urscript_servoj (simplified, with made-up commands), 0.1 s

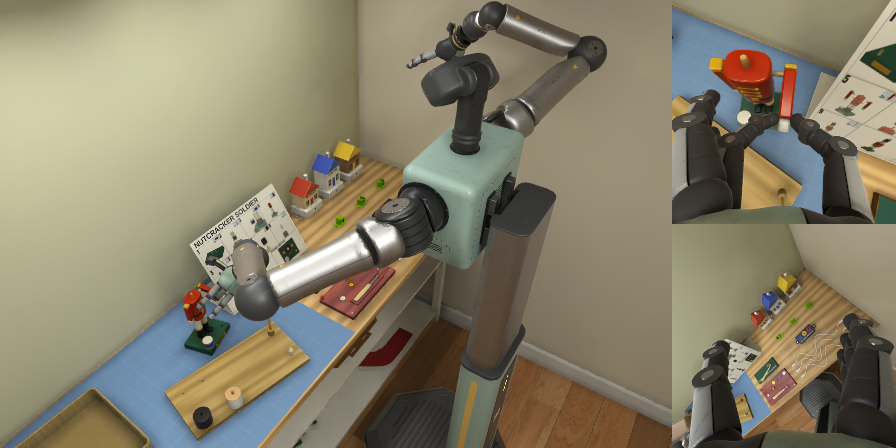R joints 48 124 -11 129 -72 20 -101, 400 -481 630, 63 -12 -77, -58 -73 -36, 126, tips 0 -75 145, 23 74 147, 0 74 147, -23 74 147. L joints 66 60 -92 101 -38 -47 -140, 626 367 184, 62 20 -76, 32 -95 2, 11, tips 0 16 144, 23 -78 145, 0 -12 146, -23 -86 142. Torso joints 935. Base. Camera -367 1024 1366, 48 -60 -64, -80 -60 -4
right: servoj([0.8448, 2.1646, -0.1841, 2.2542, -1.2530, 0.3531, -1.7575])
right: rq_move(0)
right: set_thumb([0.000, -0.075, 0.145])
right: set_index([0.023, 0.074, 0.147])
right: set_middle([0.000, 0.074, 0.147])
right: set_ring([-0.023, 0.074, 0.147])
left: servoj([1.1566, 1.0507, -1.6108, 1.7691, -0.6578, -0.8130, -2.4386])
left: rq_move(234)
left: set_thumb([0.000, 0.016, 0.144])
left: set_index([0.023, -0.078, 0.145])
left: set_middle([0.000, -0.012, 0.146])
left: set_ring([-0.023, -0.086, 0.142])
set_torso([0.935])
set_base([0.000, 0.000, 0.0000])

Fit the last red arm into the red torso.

right: servoj([0.8443, 2.1638, -0.1845, 2.2549, -1.2527, 0.3521, -1.7569])
left: servoj([1.2392, 0.9842, -1.5258, 1.6444, -1.0156, -0.5847, -2.3063])
left: rq_move(255)
left: set_thumb([0.000, 0.003, 0.139])
left: set_middle([0.000, 0.008, 0.137])
left: set_ring([-0.023, -0.089, 0.140])
set_base([0.000, 0.000, 0.0002])
